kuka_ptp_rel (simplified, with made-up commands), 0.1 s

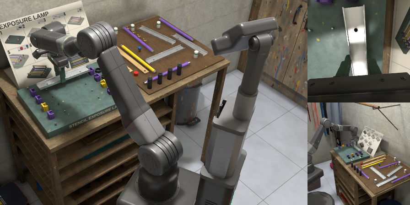R joints 17 50 55 0 75 102, 645 -252 81, -1 0 -100, 87 -48 -1, 37. Torso joints 354. Base. Camera -239 848 1135, 28 -70 -65, -91 -41 5

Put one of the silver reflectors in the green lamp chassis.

PTP_REL {A1 -0.06, A2 0.19, A3 0.05, A4 0.00, A5 -0.25, A6 0.06}
GRIP(27.2)
